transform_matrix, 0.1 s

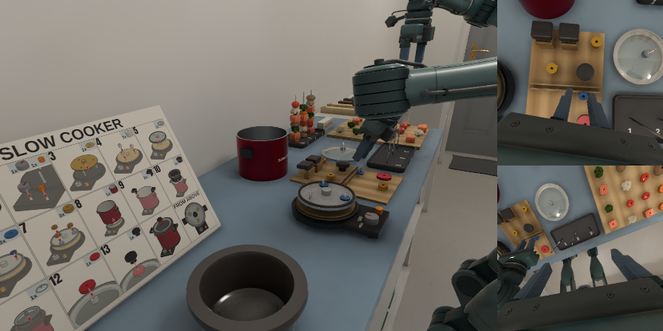R 415 -74 286, 0 0 -100, 0 -100 0, 110. L 441 144 71, 39 6 -92, -1 -100 -6, 29. Base. Camera 73 949 399, 66 -64 -38, -71 -70 -4
right matrix: 1.000 0.000 0.000 0.415 0.000 -1.000 0.000 -0.074 0.000 0.000 -1.000 0.286; gripper: 0.110
left matrix: 0.921 -0.006 0.391 0.441 -0.030 -0.998 0.057 0.144 0.389 -0.065 -0.919 0.071; gripper: 0.029
base: 0.000 0.000 0.000

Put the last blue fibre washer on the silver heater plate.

right matrix: 1.000 0.000 0.000 0.415 0.000 -1.000 0.000 -0.073 0.000 0.000 -1.000 0.286
left matrix: 0.916 0.019 0.400 0.440 -0.006 -0.998 0.062 0.135 0.401 -0.060 -0.914 0.047
